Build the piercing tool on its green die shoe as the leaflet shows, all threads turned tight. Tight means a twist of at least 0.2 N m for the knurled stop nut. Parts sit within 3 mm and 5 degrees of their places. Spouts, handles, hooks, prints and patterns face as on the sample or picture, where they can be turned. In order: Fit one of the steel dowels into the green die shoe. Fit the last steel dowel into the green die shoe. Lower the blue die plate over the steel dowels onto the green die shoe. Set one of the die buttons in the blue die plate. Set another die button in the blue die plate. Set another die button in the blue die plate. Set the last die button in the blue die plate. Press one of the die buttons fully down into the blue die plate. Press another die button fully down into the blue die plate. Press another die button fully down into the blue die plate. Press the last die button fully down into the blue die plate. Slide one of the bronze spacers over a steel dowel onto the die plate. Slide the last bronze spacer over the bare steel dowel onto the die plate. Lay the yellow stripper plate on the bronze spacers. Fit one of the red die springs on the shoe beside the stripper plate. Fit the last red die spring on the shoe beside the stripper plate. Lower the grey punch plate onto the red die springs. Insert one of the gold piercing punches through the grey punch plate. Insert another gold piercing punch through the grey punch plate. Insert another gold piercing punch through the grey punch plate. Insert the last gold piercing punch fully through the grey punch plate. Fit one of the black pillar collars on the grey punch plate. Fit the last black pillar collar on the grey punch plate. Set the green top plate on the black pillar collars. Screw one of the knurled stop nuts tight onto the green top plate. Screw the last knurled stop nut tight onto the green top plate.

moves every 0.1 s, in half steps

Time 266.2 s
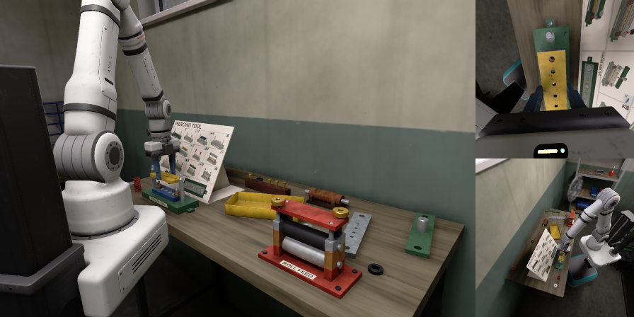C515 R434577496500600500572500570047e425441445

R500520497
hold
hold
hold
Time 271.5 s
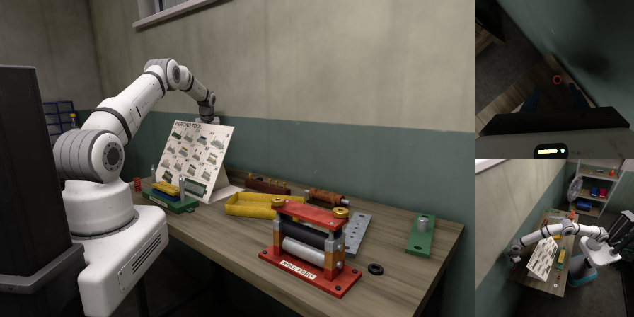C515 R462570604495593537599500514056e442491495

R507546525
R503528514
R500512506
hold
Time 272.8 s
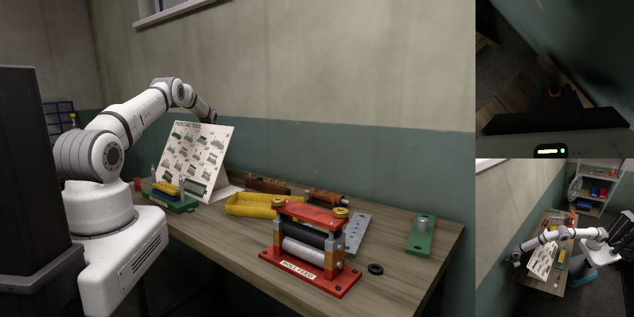C515 R463588608496592539599500511040e443504500

R500514500
hold
hold
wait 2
R499500499500500500460
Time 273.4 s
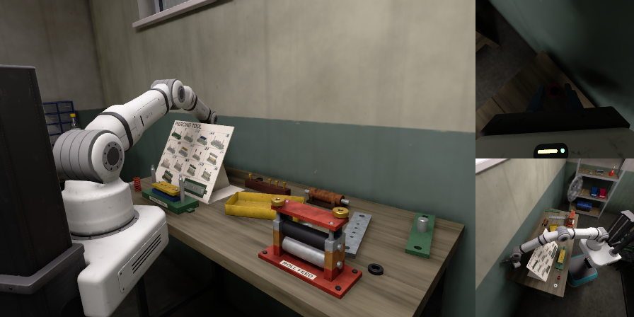C515 R463589608496592539599500511040e443505500

hold
R500498500
hold
hold
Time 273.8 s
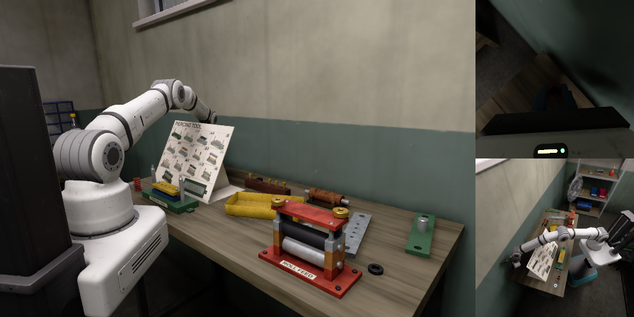C515 R463589608496592539599500511026e443505500

hold
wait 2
R500476497
R498450496
R495420487
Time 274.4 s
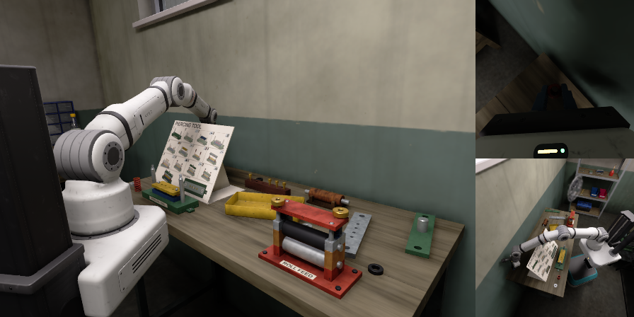C515 R463584608496592539599500511026e443502499

R492404479500498500500
R490394469500496500500
R489394462500496500500
R486396457500496500500
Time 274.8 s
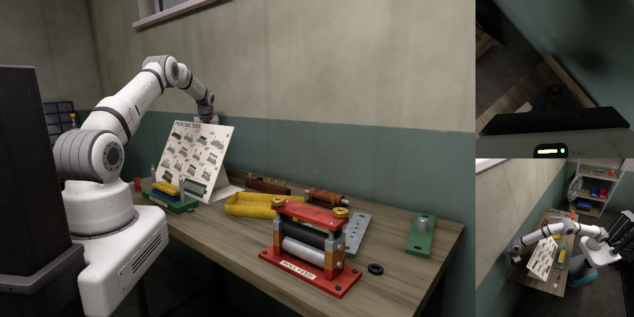C515 R461563602495592539599500513026e441485492

R483400451500494500500
R481404444499494501500
R479406440497494500500
R475410436499492499500
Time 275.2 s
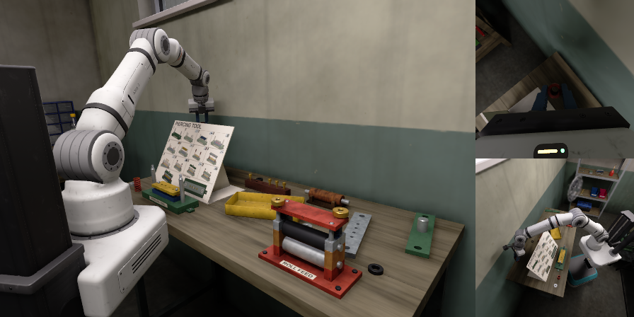C515 R457542590493592539599500517026e438467480

R471416432500492500500
R470422426500492500500
R467430420499492501500
R460444414499490501500
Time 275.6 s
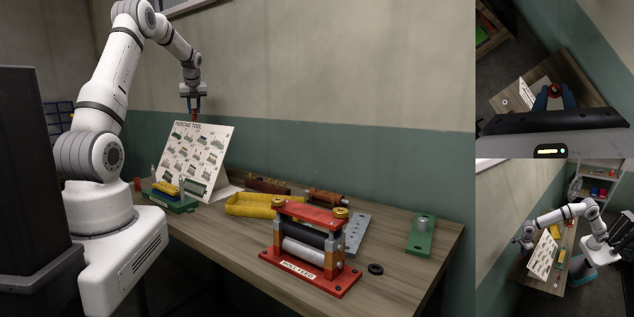C515 R451526575491592538597500523026e433452464

R456460407500490500500
R453482404500490500500
R450504404499490501500
R450526407497488500500
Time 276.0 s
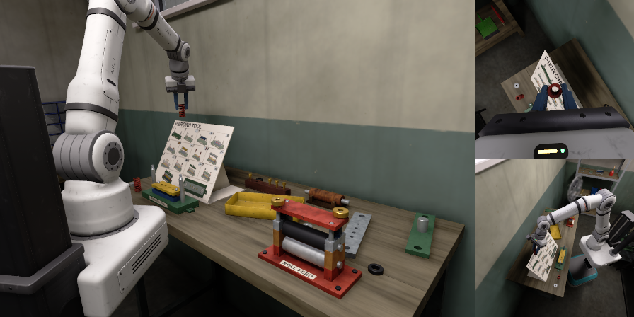C515 R441521554488592538595500530026e427441445

R450542410497488500500
R452554414500488500500
R456562418500488500500
R458566422499488501500
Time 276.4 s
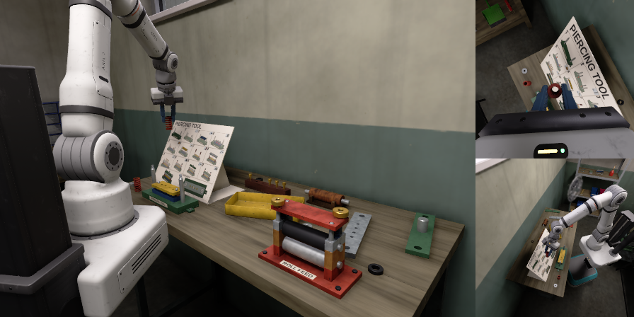C515 R430533536485592537592499538026e423436433

R459570424499490501500
R462572426500490500500
R465572429500488500500
R470562439
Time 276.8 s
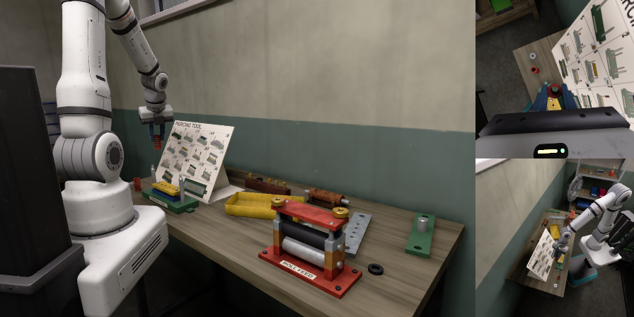C515 R422548520482592535589500546026e421435428

R477552451499494501500
R485538469
R492528485
R497514494499500499500
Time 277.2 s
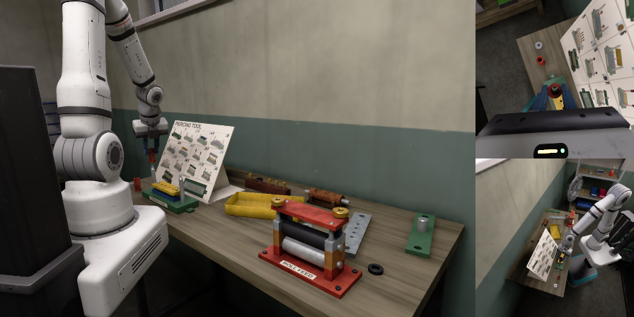C515 R419557513481592534588500548026e421435430

hold
hold
hold
R504474496
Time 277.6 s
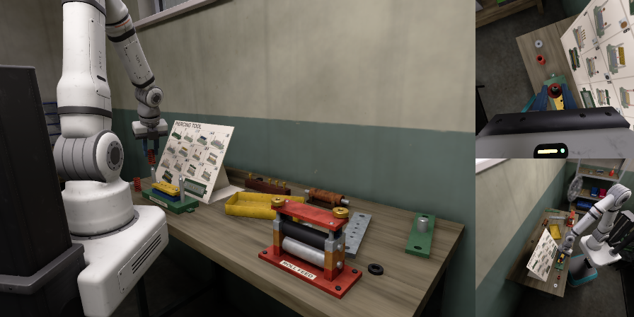C515 R418558512481592534588500548026e421436430

R508448488
R509428484
R508424494499500499500
R508442521497500497500
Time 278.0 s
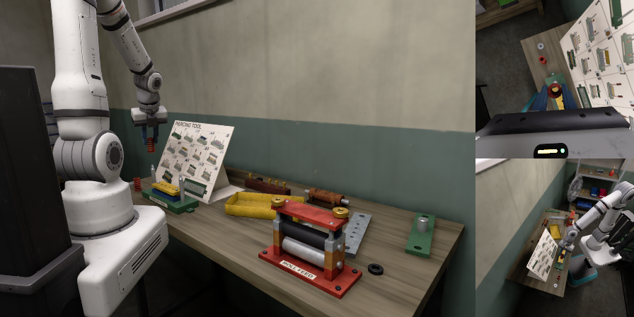C515 R420544510482592534588500548026e419433418

R504472542
R499512543497500500500
R494542527
R491560497499500499500
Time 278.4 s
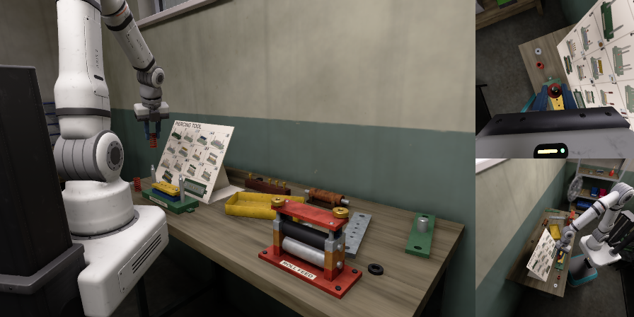C515 R420545518482593532588500548026e420435425

R492568476
R493556472499500499500
R496538477
R498518487
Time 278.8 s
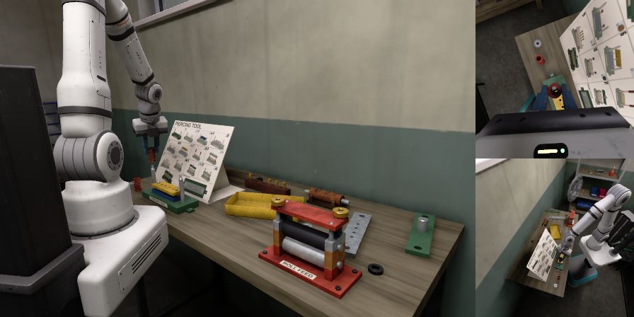C515 R419557513483594531588500548026e421436430

hold
R500500500
hold
hold
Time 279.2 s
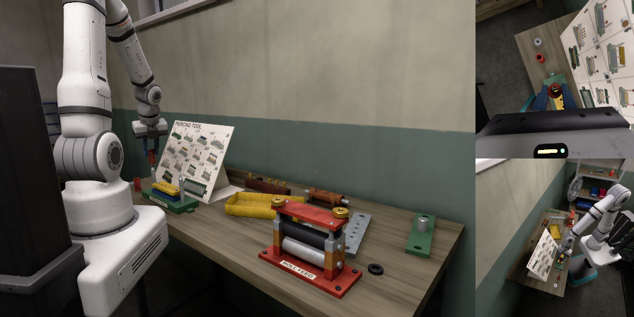C515 R418558513483594531588500548026e421436431

R499500499
R499504499
R499510499
R500514500
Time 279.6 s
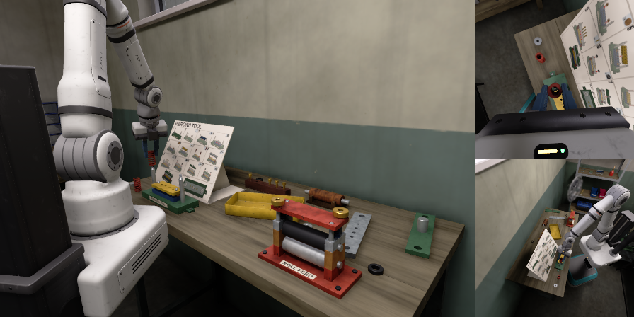C515 R418559513483594531588500548026e421436432

R500516500
R500518500
R500518500
R500520500
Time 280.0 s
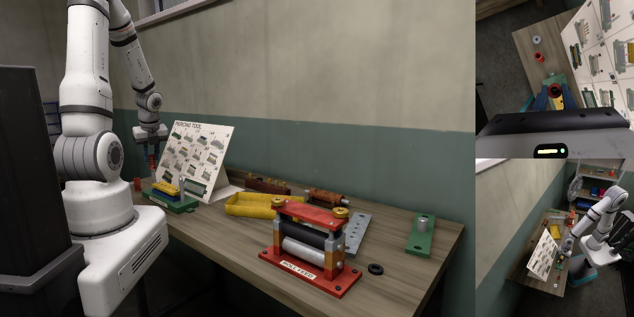C515 R418563513483594531588500548026e421437435

R500524497
R501536496
R501546496
R501552496
